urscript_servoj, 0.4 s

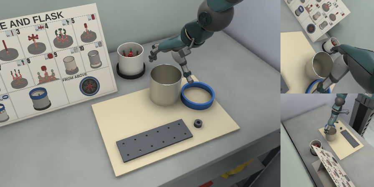R joints -11 43 120 -15 0, 546 107 128, -8 -2 -100, 98 19 -8, 96, tips 15 -32 112, 21 125 112, 4 126 112. Torso joints 817. Base. Camera 131 447 573, 61 -34 -72, -50 -87 -1
servoj([-0.1873, 0.7507, 2.0873, -0.2610, -0.0020])
rq_move(0)
set_thumb([0.015, -0.032, 0.112])
set_index([0.021, 0.125, 0.112])
set_middle([0.004, 0.126, 0.112])
set_torso([0.817])
set_base([0.000, 0.000, 0.0000])

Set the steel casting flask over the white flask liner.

servoj([-0.1878, 0.7613, 2.0841, -0.2680, -0.0016])
set_base([0.000, 0.000, -0.0002])
